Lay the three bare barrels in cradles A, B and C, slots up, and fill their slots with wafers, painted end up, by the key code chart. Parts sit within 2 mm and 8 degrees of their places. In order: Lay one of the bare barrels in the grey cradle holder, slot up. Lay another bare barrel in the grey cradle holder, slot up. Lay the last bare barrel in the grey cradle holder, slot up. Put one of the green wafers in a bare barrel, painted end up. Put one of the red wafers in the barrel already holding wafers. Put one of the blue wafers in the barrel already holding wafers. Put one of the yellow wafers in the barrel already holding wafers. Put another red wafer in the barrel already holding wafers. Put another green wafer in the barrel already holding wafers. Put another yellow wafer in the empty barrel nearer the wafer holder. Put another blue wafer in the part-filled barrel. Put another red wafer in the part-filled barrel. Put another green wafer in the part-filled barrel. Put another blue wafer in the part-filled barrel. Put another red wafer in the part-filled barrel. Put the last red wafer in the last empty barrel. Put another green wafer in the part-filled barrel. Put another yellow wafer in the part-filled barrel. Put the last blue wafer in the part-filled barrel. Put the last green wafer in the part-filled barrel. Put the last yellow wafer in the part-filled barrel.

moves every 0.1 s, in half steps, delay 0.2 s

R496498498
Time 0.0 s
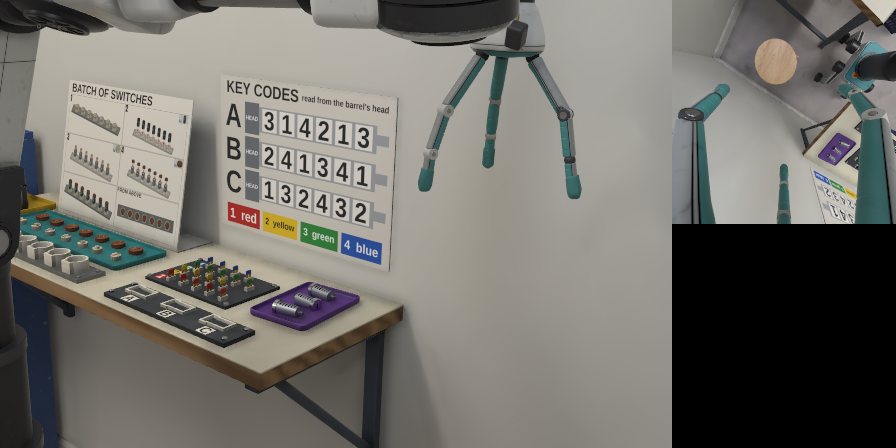C516 R548553486500600500418500558175t500404700i583548700m417548700e517494400

hold
R496498500e497490497
R497498501e498480495
Re496468494
Re494462493
Re494456493
Re496456494
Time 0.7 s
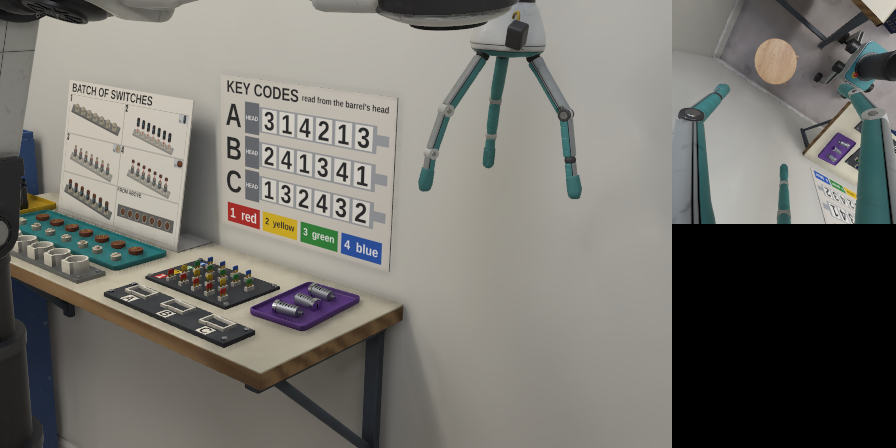C516 R549553486500600500418500558175t500404700i583548700m417548700e517491400

Re496456494
R496496500e496462494
Re497470497
hold
hold
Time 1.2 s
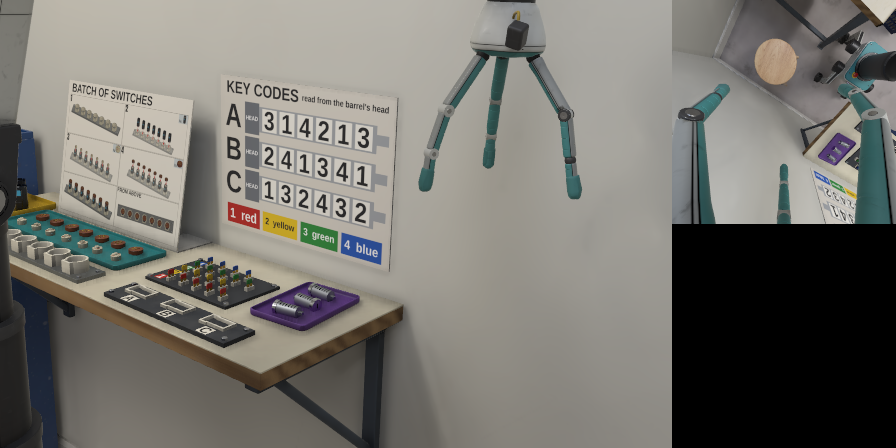C516 R548553485500600500418500558175t500404700i583548700m417548700e516482400

hold
hold
R490498507500496500500t500501500i499500500m501500500
R483502514500490500500t500507500i494497500m506497500
R473510525500482500500t500512500i490494500m510494500
R466514531501476498500t500511500i490494500m510494500
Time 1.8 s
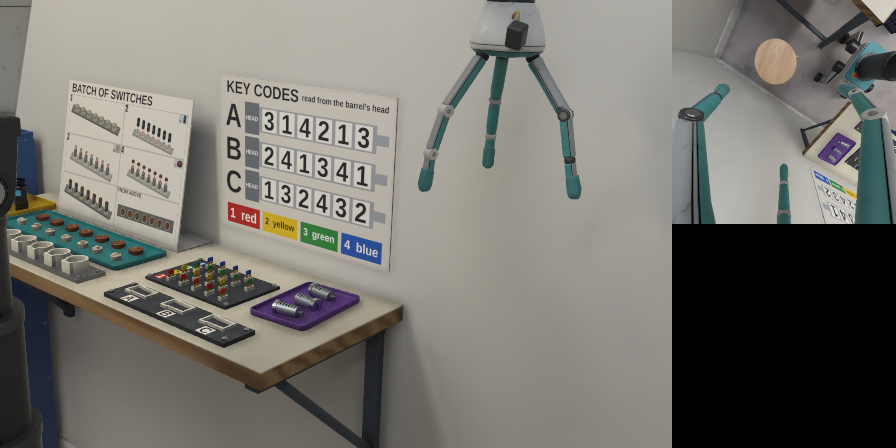C516 R548553486500600500418500558175t500404700i583548700m417548700e516481400

R461518537500474500500t500511500i491494500m509494500
R455520541500472500500t500511500i491494500m509495500
R455520545500472500500t500511500i491495500m509495500
R454522547500472500500t500511500i490495500m509495500
R453522544500472500500t500511500i490495500m510495500
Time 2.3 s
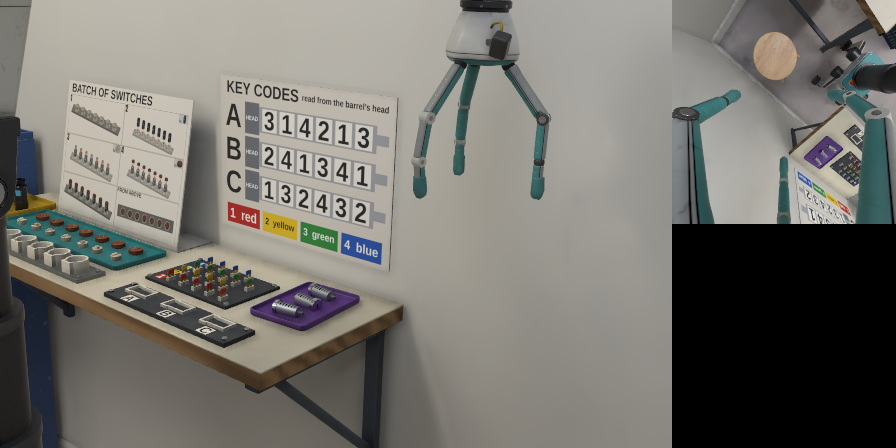C516 R542556492500600500410500543142t500423700i567539700m433539700e519483404

R453522544500472500500t500511500i490495500m510494500
R454522542501472498500t500511500i490494500m510494500
R453522544500472500500t500511500i490494500m510494500e513516533
R456524543500472500500t500511500i490494500m510494500
R455522545502472501500t500512500i490494500m510494500
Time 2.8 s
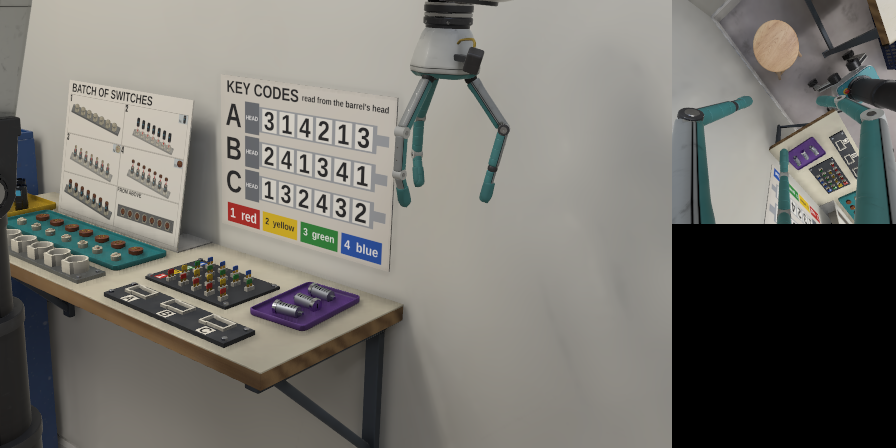C516 R532562502500600499403500523106t500441700i552530700m448530700e522488412

R455524545502472501500t500512500i490494500m510494500
R454524542502472501500t500512500i490494500m510494500
R456524543500472500500t500512500i490494500m511494500
R456526543501472498500t500512500i489494500m511494500
R456526543501472498500t500511500i489494500m511494500
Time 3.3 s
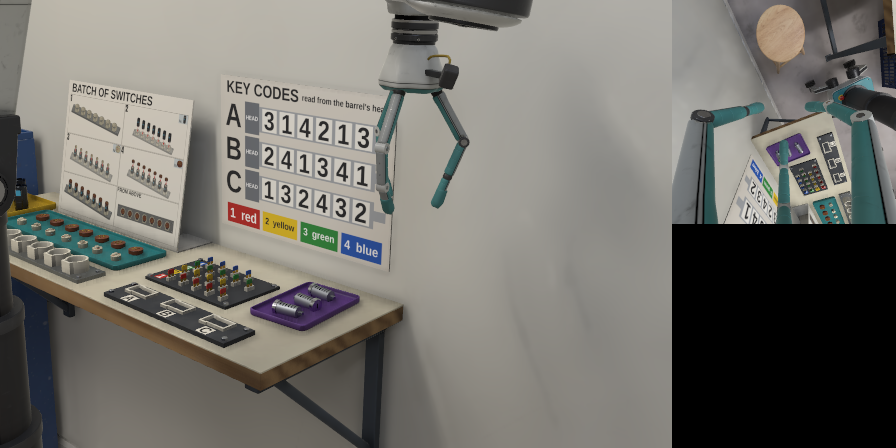C516 R523567512500600500400500502068t500461700i536521700m464521700e525493421

R456526543501472498500t500506500i495497500m505497500
R456526543500472500500t500501500
R456526543500472500500t500508498i490494497m510494497
R456528542500474500500t500501500i498499500m502499500
R456528542500472500500
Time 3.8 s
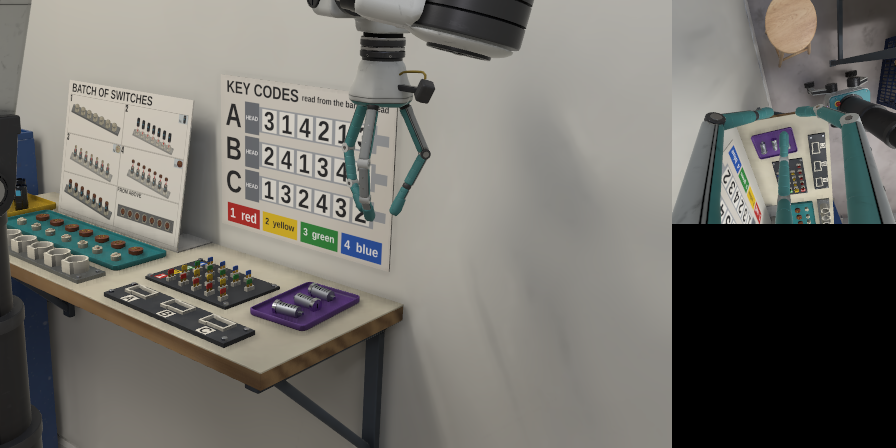C516 R514574521500600500402500481040t500475700i523514700m477514700e527500431

R456528542500472500500
R456528542500472500500
R456530542501472498500
R456532542503472499500
R456532542503472499500e496518542
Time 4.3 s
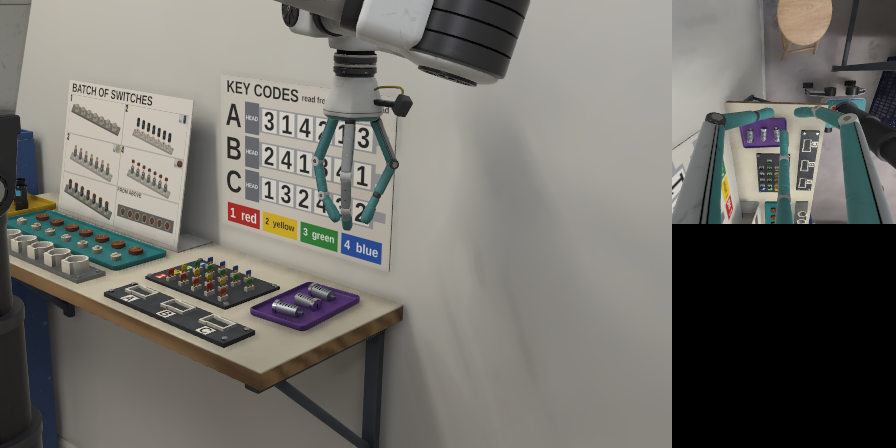C516 R506580531500600499408500461036t500476700i521512700m479512700e527507442

R457532540500472500500e496516542
R459532541500472500500e492520545
R459534541500472500500
R460536539500474500500
R461536537500474500500
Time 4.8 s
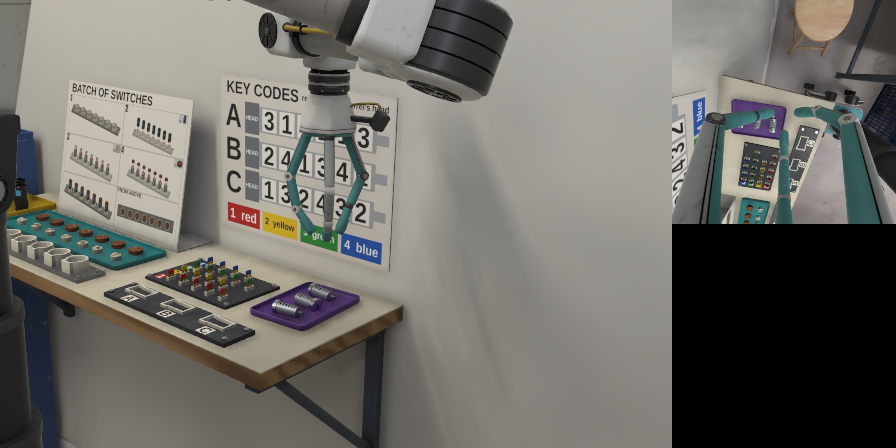C516 R498587539500600500417500444036t500476700i521512700m479512700e526512454

R462538535500472500500
R462540535503472499500
R464544534503472499500
R468546531503474499500
R474546523500476500500
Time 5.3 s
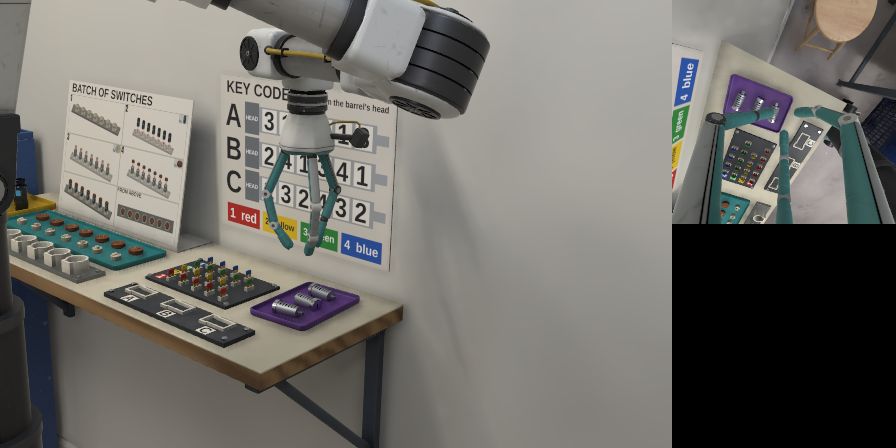C516 R489596548500600499432500427036t500476700i521512700m479512700e523518464

R481542518500482500500
R487534509
R491524505
R496512500
hold
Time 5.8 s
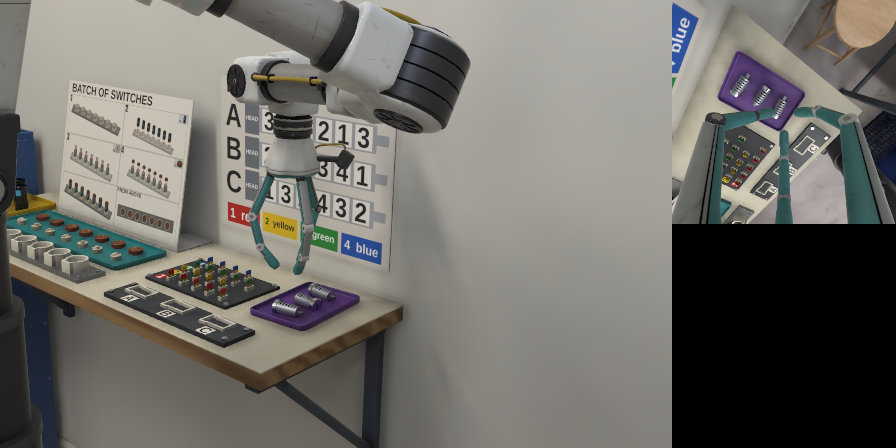C516 R484606553500600499444500417036t500476700i521512700m479512700e519523470

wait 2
R497498501
hold
R496510500500498500500
R493530501500496500500
R490550502500494500500
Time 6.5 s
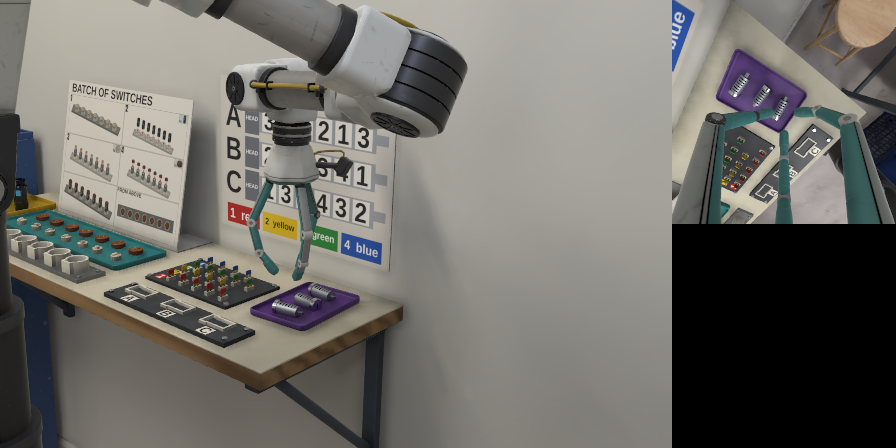C516 R484608553500600500445500417036t500476700i521512700m479512700e519523470

R489560504500494500500
R492548503
R495528502
hold
R498500499
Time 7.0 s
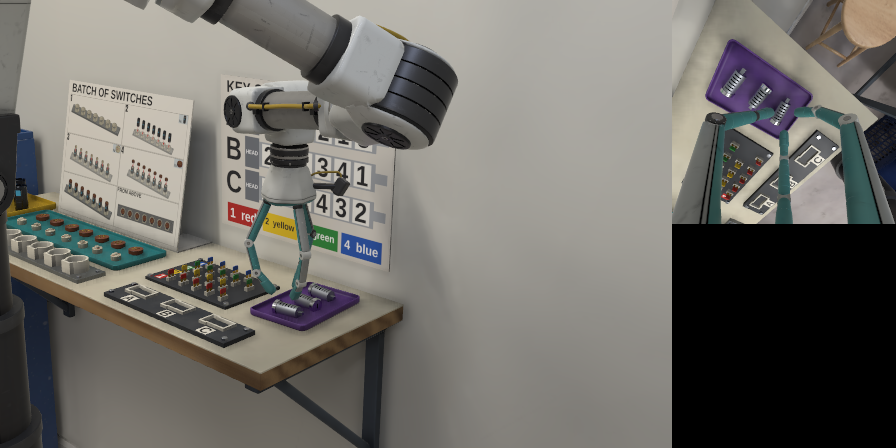C516 R483618554500600500448499415036t500476700i521512700m479512700e517527471

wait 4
R496496500
hold
hold
R496502500
R497510501
R497520501
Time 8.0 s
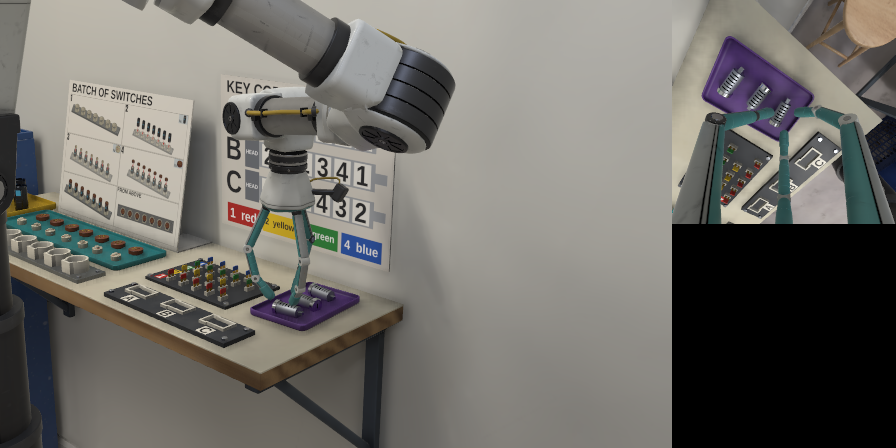C516 R483619554500600500448500415036t500476700i521512700m479512700e516528471

R497526501
R496526498
R498522499
R498514499
R498510499
